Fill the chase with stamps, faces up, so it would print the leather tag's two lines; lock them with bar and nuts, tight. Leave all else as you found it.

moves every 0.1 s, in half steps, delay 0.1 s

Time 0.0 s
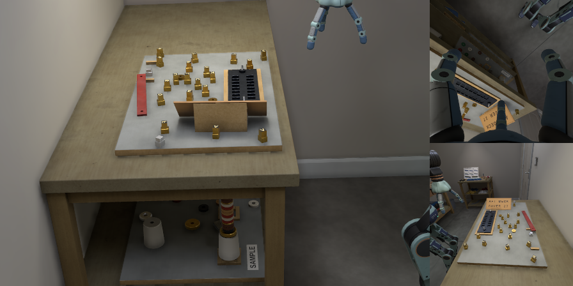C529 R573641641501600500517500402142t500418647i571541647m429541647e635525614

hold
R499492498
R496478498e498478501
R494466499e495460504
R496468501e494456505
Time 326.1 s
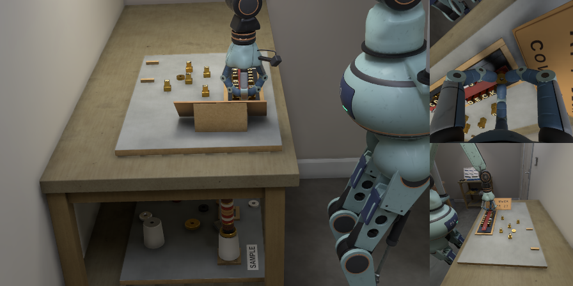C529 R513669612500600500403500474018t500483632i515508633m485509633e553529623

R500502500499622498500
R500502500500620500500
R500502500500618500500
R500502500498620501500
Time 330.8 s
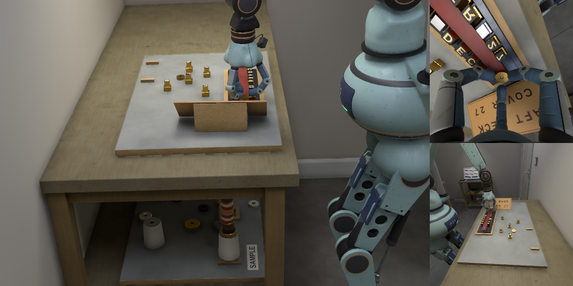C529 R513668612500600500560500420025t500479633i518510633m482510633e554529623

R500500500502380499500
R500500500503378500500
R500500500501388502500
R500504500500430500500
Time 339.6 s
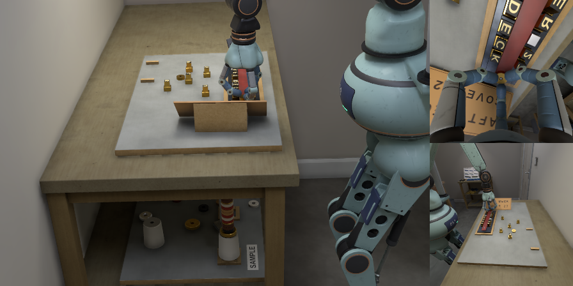C529 R513669612500600500592500461016t500485631i515506633m486509633e553529622

R497500500497620500500t500501500m506495496
R497500500500618500500
R497500500500618500500
R498500501497618500500i493500496
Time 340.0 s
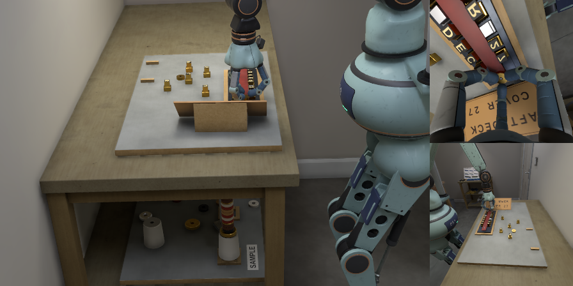C529 R513669612500600500539500408015t500486630i516505633m486509633e553529622

R498500501497618500500
R500500503499618498500m504494496
R501500504499616498500
R502500506499618498500
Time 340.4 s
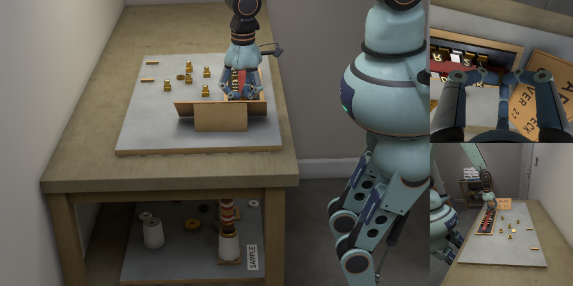C529 R512669612500600500455500411011t500486631i509505629m490512632e553529622

R501498502500618500500t500502500i498499500m502497499
R500500500500618500500t500503502i500500503m500500503
R499500498497618500500i499500504m501500504
R500500500497608500500t500503502i499499503m501499503
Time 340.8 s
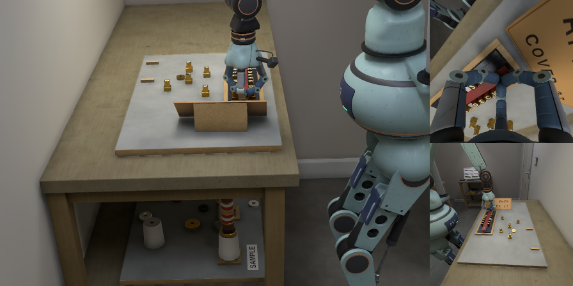C529 R513669612500600501401500489005t500488632i509505630m492505631e553529623

R500500500500568500500t500504500i497498501m503498501
Rt500505500i496497500m504497500
Rt500505500i496498500m504498500
Rt500500499i499499499m502499499
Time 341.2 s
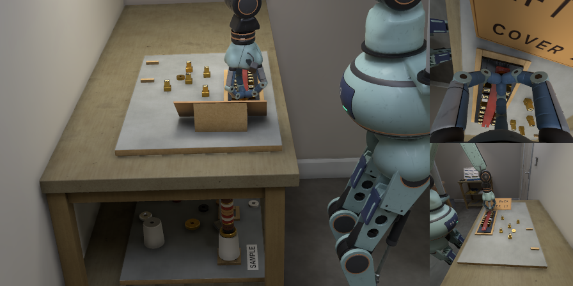C529 R512668612500600500404500530000t500492633i507504633m493504633e553529623

R500502500500500500500t500502497i496498496m504498496
Ri495497495m505497495
Rt500505498i494497496m506497496
Rt500505498i493497496m507497496
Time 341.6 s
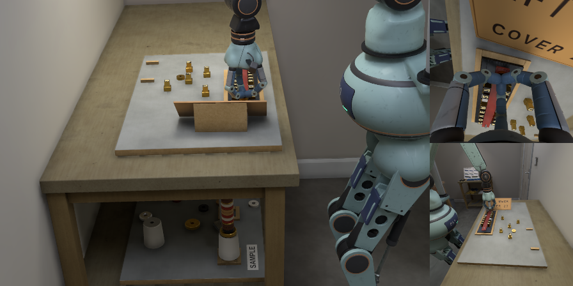C529 R513668612500600500404500530000t500492633i507504633m493504633e553529622

hold
R500500500t500503497i495497496m505497496
Rt500497499i501501498m499501498
Rt500490500i508505499m492505499
Rt500488501i511506500m489507500
Rt500490501
Rt500495500i506503501
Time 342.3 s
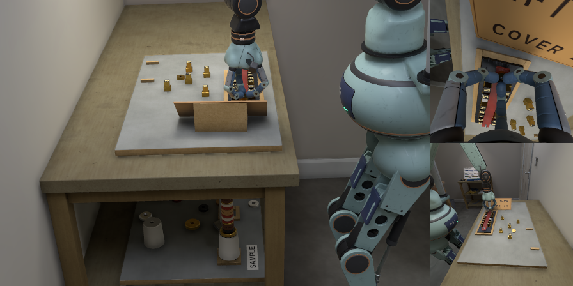C529 R512668612500600500404500530017t500482633i514508632m486508632e553529623

hold
hold
R500498500
R500494500
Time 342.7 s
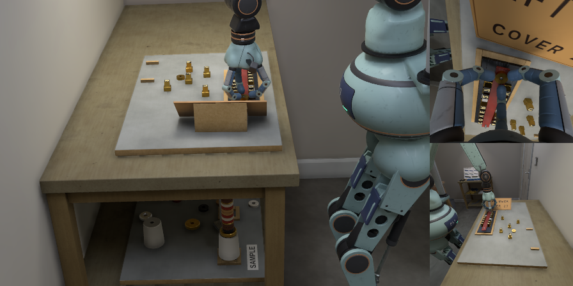C529 R512668612500600500404500530025t500479633i518510633m482510633e553529623

R500492500500474500500
R500496500500430500500
R500500500502400499500
R500500500502390499500
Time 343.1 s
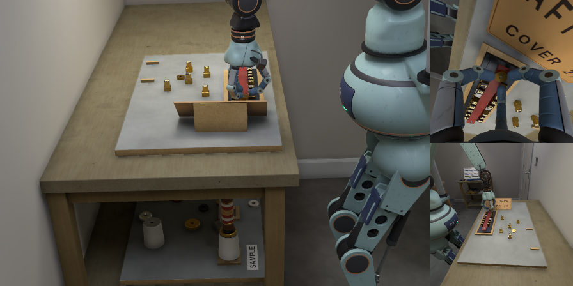C529 R512667612500600500401500486025t500479633i518510633m482510633e554529623

R500500500500386500500
R500500500501388502500
R500500500503388500500
R500500500502388499500
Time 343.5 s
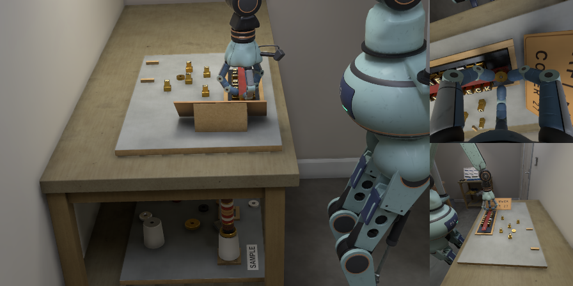C529 R512667612500600501444500417025t500479633i518510633m482510633e554529623

R500500500500388500500
R500500500500388500500
R500500500503388500500
R500500500503388500500
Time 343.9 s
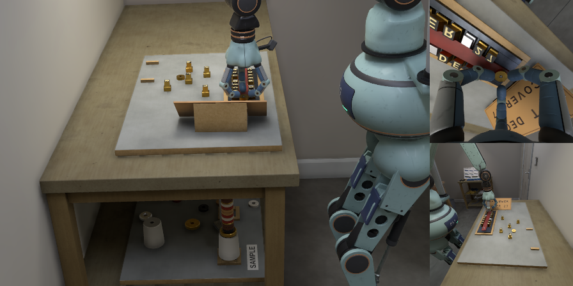C529 R512667612500600500525500403025t500479633i518510633m482510633e554529623

R502500499500388500500
R500500500500388500500
R500504500501412502500
R500510500500458500500
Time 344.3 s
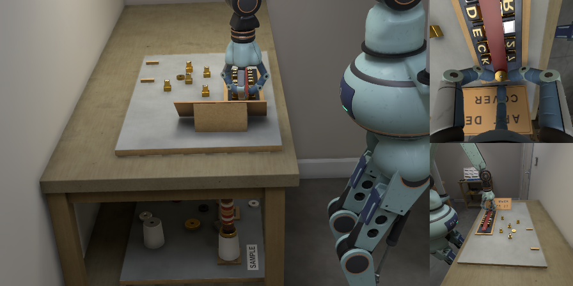C529 R512667612500600500582500443025t500479633i518510633m482510633e554529623

R500512500t500506500i495498500m504497500
R498506501500500500500
Ri495498500m504497500
Rt500499500i500500499m505497500
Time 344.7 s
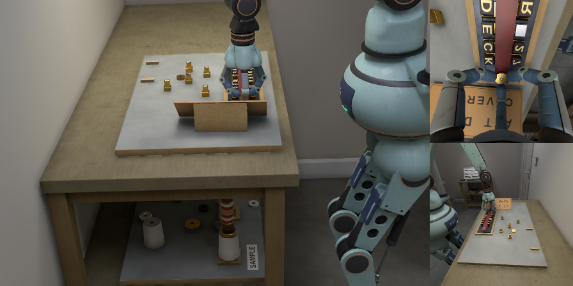C529 R512669612500600500588500452018t500483633i515510634m486508633e552530623

R502502499m502499500
Rt500504497i494496496m505498497
R500502500500516500500
R500502500500546500500
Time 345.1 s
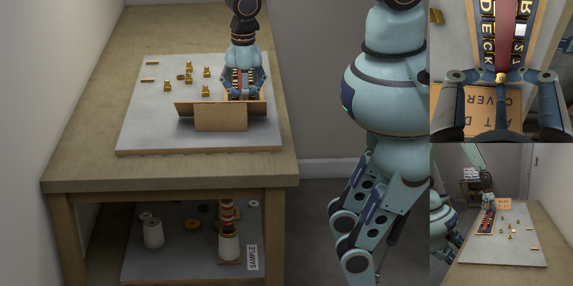C529 R512669612500600500586500448018t500482633i515509633m487508633e552530622

R500502500500566500500i493496496m505497496
R500502500500574500500t500505497i492497496m505495496
R500502500500558500500i490498495m506493495
R500502500500530500500
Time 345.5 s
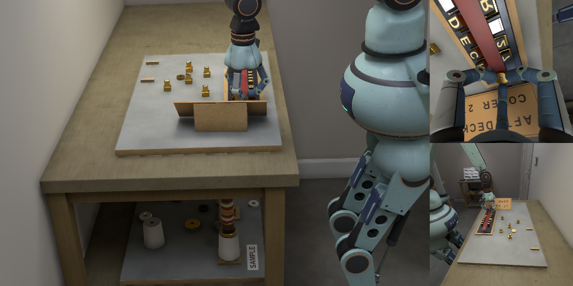C529 R512669612500600501553501415018t500482633i516506632m488510633e552530622

Rt500507496i489499494m506491494
hold
Rt500508495i487499493m507489493
R501502502499526498500
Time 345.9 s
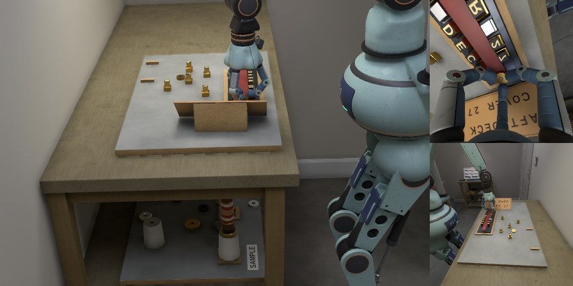C529 R512669612500600501550501413018t500482633i516506632m488510633e552530622

R500502500499574498500t500509494i486498492m508488491
R502502499500580500500
R503502500500544500500t500511494i484498491m509486491
Rt500511493i483498490m509486490
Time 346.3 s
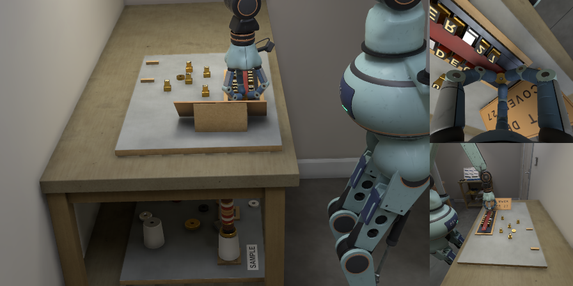C529 R512669612500600501510501400018t500482633i516506632m487510633e552530622

R502502499500504500500i482498489m510485489
hold
Rt500513492i480498488m511484488
R502502499500522500500
R502502499498556501500i478498486m512482486
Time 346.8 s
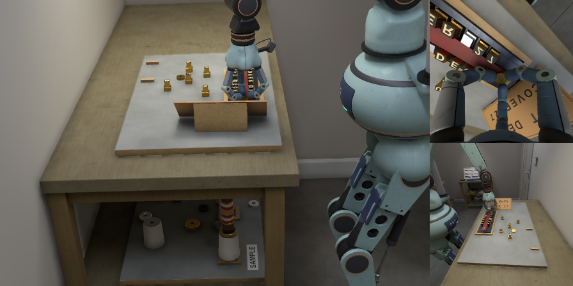C529 R512669612500600501507501400018t500482633i516506633m487510633e552530622

R502502499498580501500t500514491m513482486
R500502500499588498500i477499486m514482485
R500502500499570498500t500515490i476500485m514481484
R500502500500536500500i475502484m515478482
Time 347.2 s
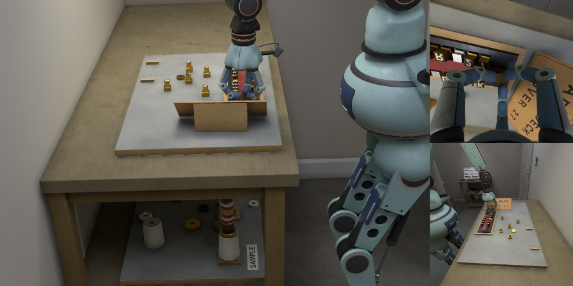C529 R513669612500600501454501411018t500483633i517502632m487512633e552530622

R500502500500512500500t500515489i474503483m515477481
hold
Rt500516489i472503482m514476481
R500502500500514500500t500516488i472503481m515475480
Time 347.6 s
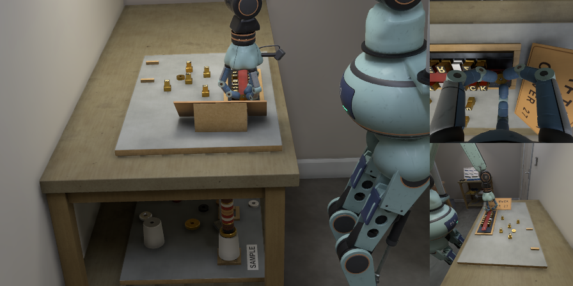C529 R513669612500600501447501415018t500483633i517502632m487512633e553530622

R500502500500534500500t500517488i471504481
R500502500499536498500i470504480m516474479
R500502500499522498500t500517487i470504479m516473478
hold
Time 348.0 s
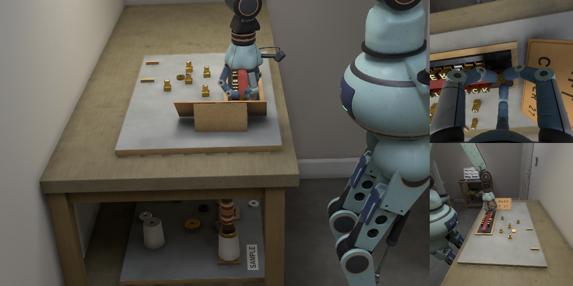C529 R513669612500600501434501425018t500484633i517502633m487513633e552530622

Ri470505479m515472478
R500502500500504500500
hold
hold
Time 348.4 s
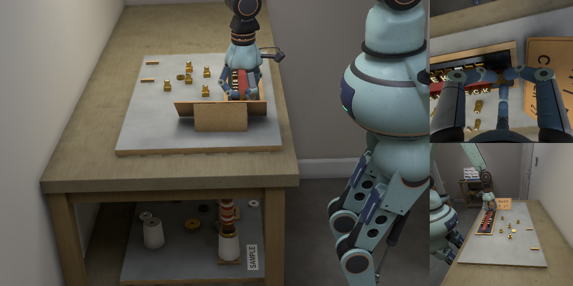C529 R513669612500600501433501426018t500484633i517502633m487512633e553530622

R500502500500472500500t500509494i483501490m511485489
R500502500500444500500t500499500i499500500m501500500
R497498500500458500500t500498500i503500500m500502500
R496496501500484500500t500496500i506500500m499504500
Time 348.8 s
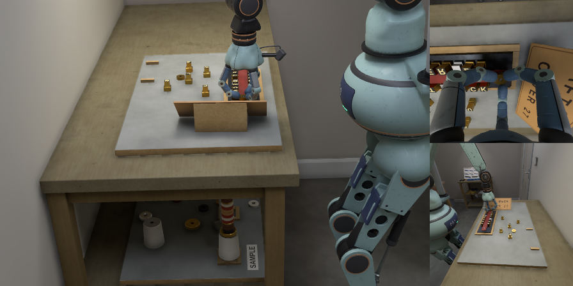C529 R513669612500600501454500411018t500483633i514505633m485510633e553529622

R498496501t500494500i507503500m496503500
R500498500t500496500i503506500m495500500
Ri501506500m497498499
Ri499504500
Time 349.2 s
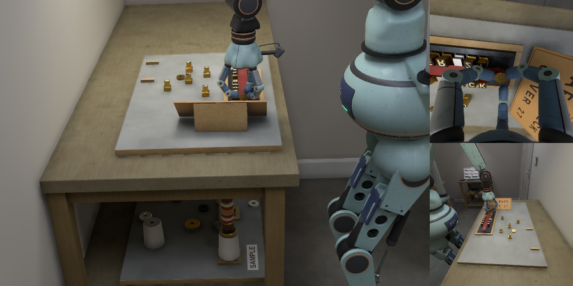C529 R512668612500600501456500410028t500478633i520507633m482513633e553529622

Ri499502500m499498500
R500496500i499501500m499499500
R500494500
R500488500
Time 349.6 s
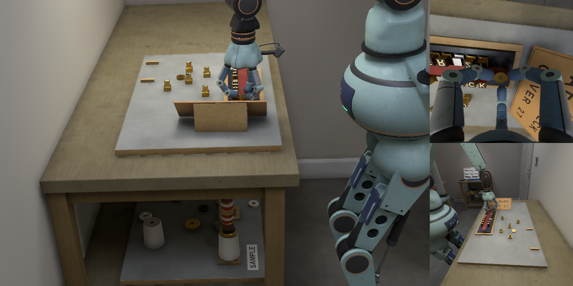C529 R512668612500600501456500410028t500477633i519510633m481511633e554529623

R500484500t500498500i503502500m497501500
R498486504500496500500
R492490512500492500500i502502500
R476494530500482500500i501501500
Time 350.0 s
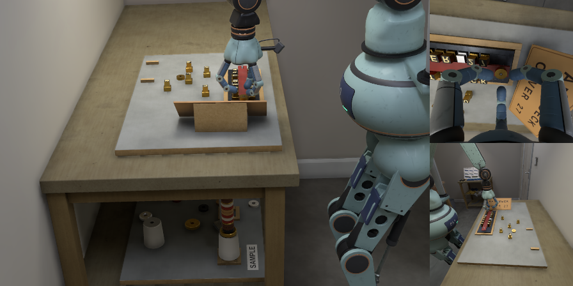C529 R512665613500600501457500410032t500476633i521512633m479512633e555527623

R460498549500468500500
R447500567502456499500
R436500579502448499500
R429500587500442500500
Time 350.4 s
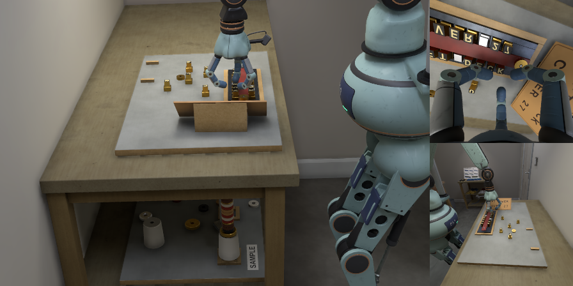C529 R504664622500600500478500402034t500475633i522512633m478512633e552529628

R427500591501440502500
R427500591503440500500
R427500591503440500500
R429502590501440502500
